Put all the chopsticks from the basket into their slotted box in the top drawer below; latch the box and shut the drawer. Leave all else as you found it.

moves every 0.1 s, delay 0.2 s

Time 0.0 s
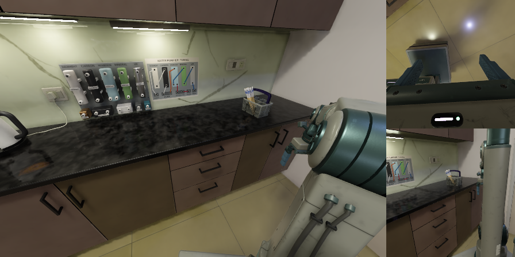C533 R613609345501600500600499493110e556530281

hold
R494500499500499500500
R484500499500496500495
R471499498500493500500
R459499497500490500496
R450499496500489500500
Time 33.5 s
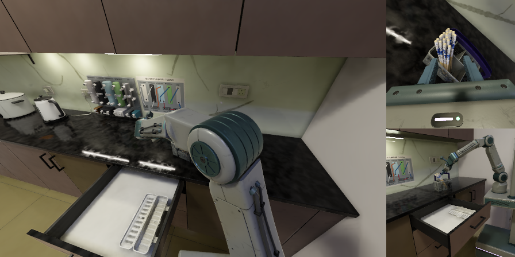C533 R472602394530554578581442509049e510537292

R496513496517510499500
R496513496517510499500
R496513496516510499505
R496512496515510499500
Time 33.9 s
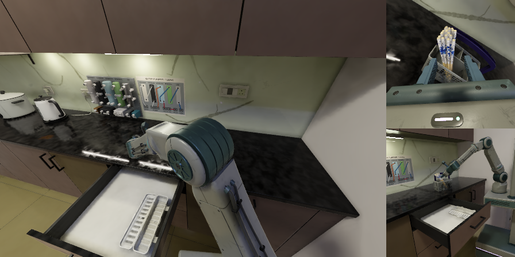C533 R469608393542534584580442483052e499543294

R496511495514509499500
R497508497511506500500
R499506498507504500500
hold
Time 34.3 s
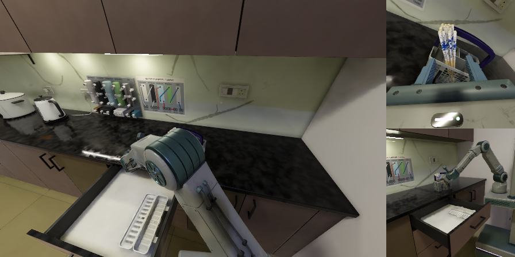C533 R467613391554516583576448461057e488551297

hold
R500499500500500500500
hold
R500500501500499500497
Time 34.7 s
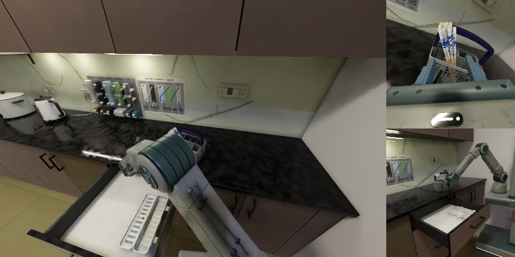C533 R467614391556513582575449457057e487552298

R505501507500497499500
R510501515500496498500
R514500522500497499500
R514500526
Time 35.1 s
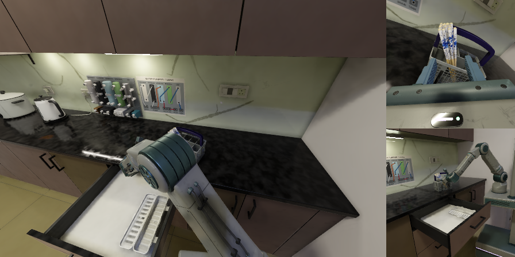C533 R468614393554512583575449459054e488552299

R515500528
R515500528
R513500524
R509500518500499500460
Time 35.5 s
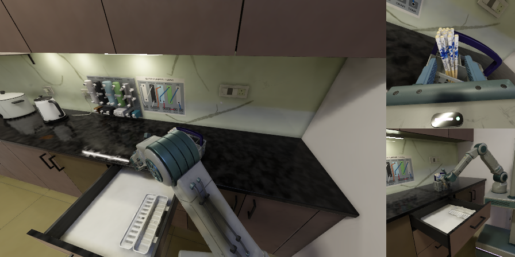C533 R475614404552512584576448460054e490553303

R505500510500499500460
R501499503500500501460
R500499500500500501481
R499500500
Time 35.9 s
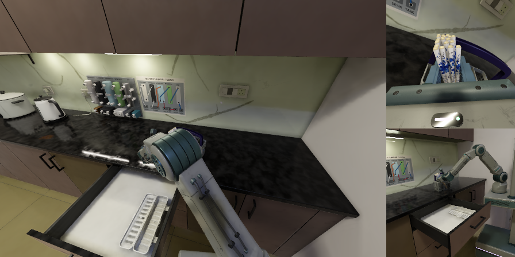C533 R478614410552512585576448461019e491554305

R500500500501500501500
hold
hold
R499499500500500500507
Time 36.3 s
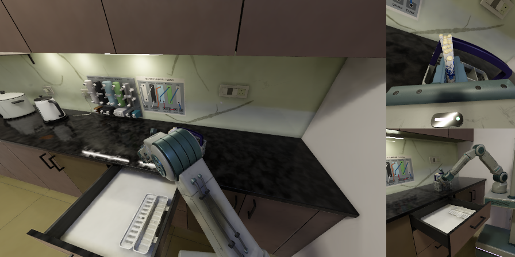C533 R477614410552512585577449460013e491554306

R497492501500500501500
R494484502500500502500
R494474502501500504500
R495470502503500506500
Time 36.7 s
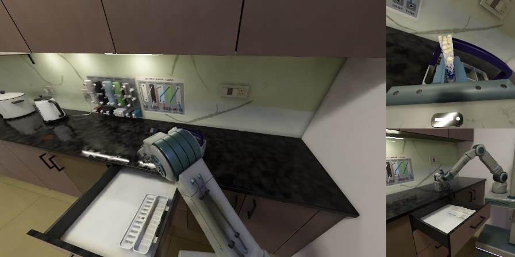C533 R477611410552512585577450460013e491553305

R501472498505500510500
R509476494507500513500
R515480491508501515500
R517483490508501515500
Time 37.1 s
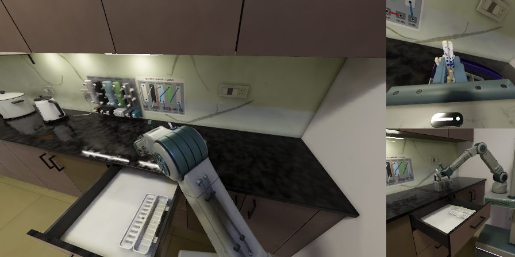C533 R476600410550513585582461458013e496548301

R515485491508500514500
R514487492507500513500
R510490494505500510500
R507493496503500506500
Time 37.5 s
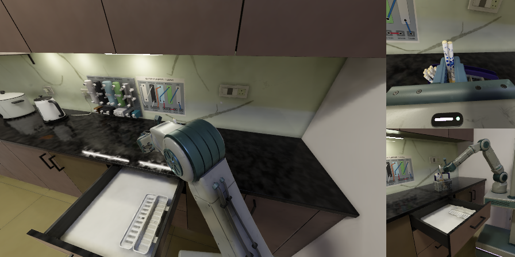C533 R482594407548514587587482455013e501543297

hold
hold
hold
hold
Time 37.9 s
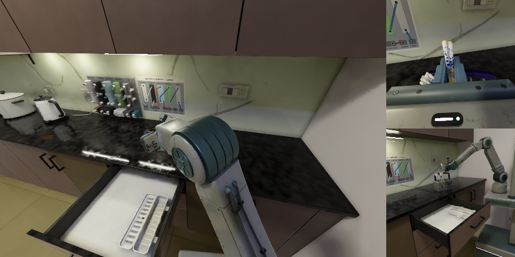C533 R485591405546514588589493454013e505540294

hold
hold
R500498500500500500505
R501490499
R501480499500500501500
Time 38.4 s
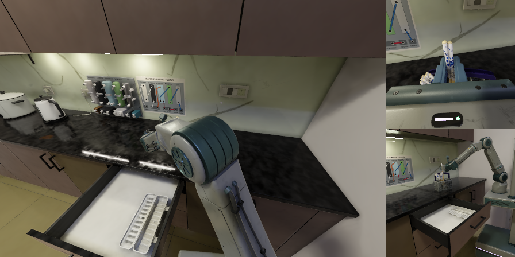C533 R485591405546514587589493454013e505540294

R502467497
R502457496500500501500
R501450493499500502500
R499450490497500503500
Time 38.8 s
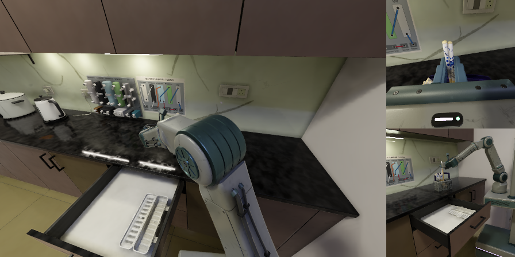C533 R485581404546515587589493454012e510536290

R494464482491500504500
R489481475485499505500
R485495472483499506500
R485503473482499507500
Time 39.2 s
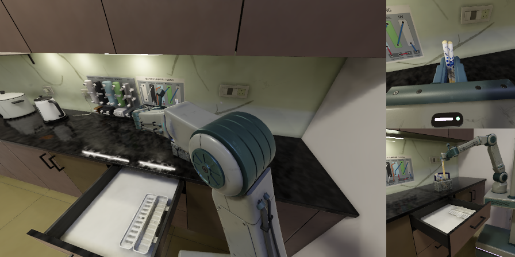C533 R484564398545525586589494455012e516532283

R485510473482499507500
R486515473482499506500
R487523472482499506500
R486531473482499507500
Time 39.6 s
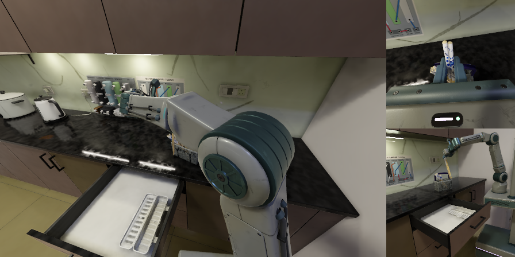C533 R479565388541547578590491458012e517531281

R487538473482500507500
R487542472481500506500
R487545472481499506500
R486544472482499507500
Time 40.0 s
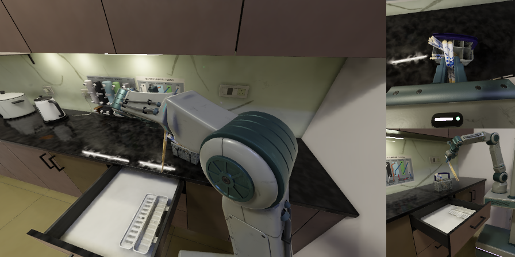C533 R473577376534569563592490462012e518531281

R486544472482499507500
R487544472482499507500
R487545472482499507500
R487545472482499507500
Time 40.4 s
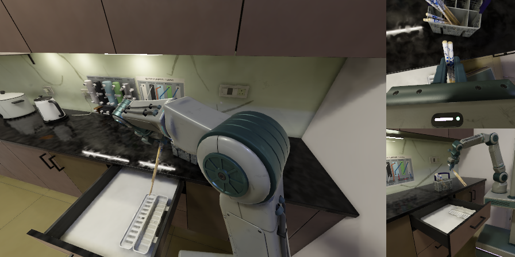C533 R467596365526586543593489466012e517532283

R487547474483499506500
R489550475484499506500
R491552477486500505500
R492552480488500504500
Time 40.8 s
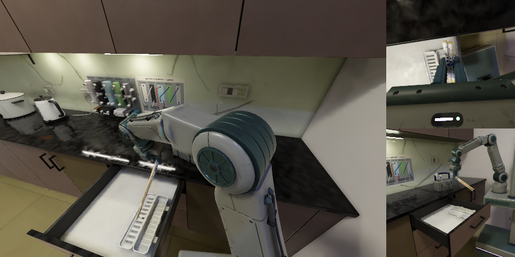C533 R460618352516597517595489471012e514535289

R493552484490499504500
R496553487492499504500
R497553488493500503500
R497553489494500502500
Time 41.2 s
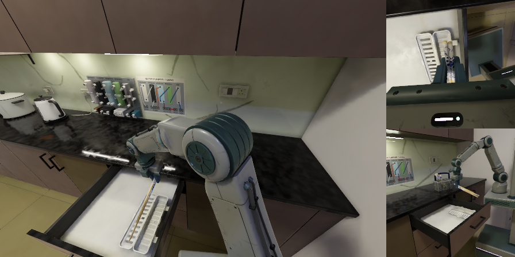C533 R457641344510599501596490474012e509539297

R497549490495500502500
R499543492496500502500
R499532494497500502500
R499522496498500501500
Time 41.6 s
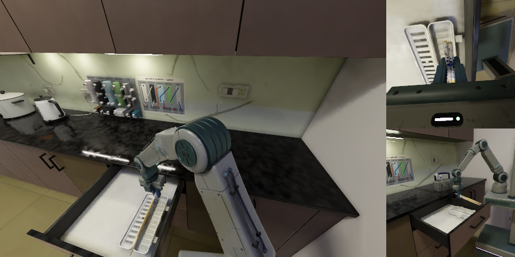C533 R456660340508599493596491475012e504545304

R500510498
R500503499499500500500
hold
hold
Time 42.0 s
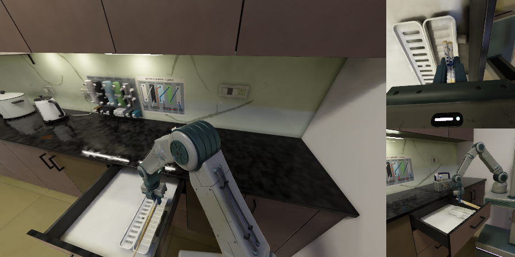C533 R456671338506599490596491475012e501550308

hold
hold
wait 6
R500508501500499500500
R500516502
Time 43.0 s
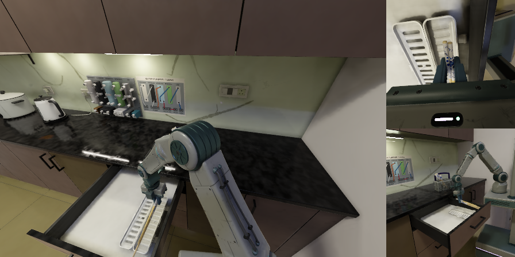C533 R455671338506599489596491475012e501550309

R499524503500499500500
R499527503500498500500
R498528503
R498527503501498500500
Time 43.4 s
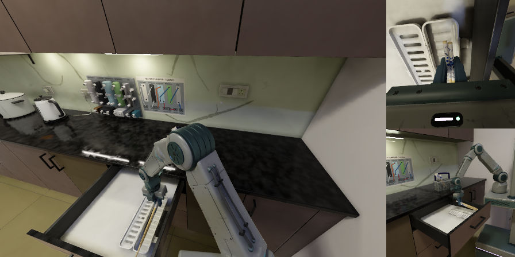C533 R455678339506599489597491477012e499553311

R499523503
R499517502
R500509502
hold
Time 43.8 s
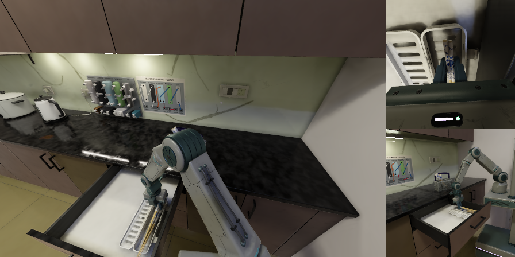C533 R455689340507599490597491479013e494560316

R500500500
hold
hold
hold
